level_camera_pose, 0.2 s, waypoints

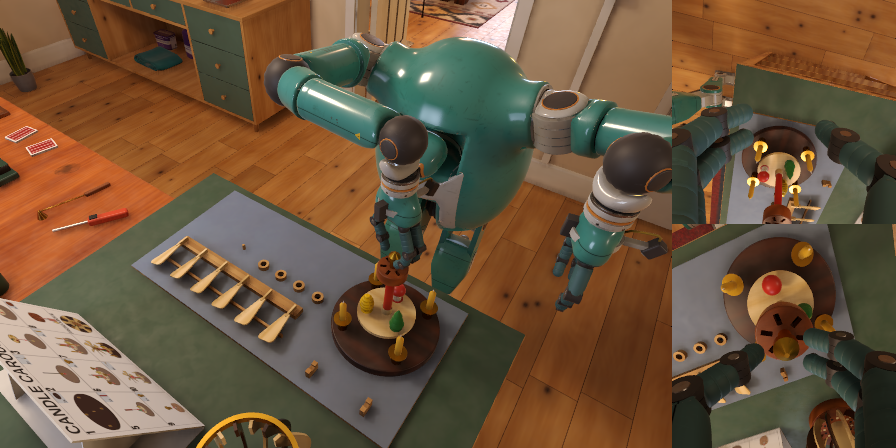R 109 598 547, 3 100 -3, 58 -4 -82, 31, tips 0 -25 145, 12 23 146, -12 23 146. L 357 544 426, 0 100 0, -43 0 -90, 50, tips 0 34 145, 12 -33 147, -12 -33 147. Base. Camera 850, 0 69 72, 100 0 0
R527650387503600497558496418031t500500500i500500500m500500500 L589636357500600500457500410050t500500500i500500500m500500500 B500500500

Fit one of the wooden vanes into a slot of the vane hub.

R525643387504600497560496420024t500504499i500497499m500497499 Li500499500m500499500
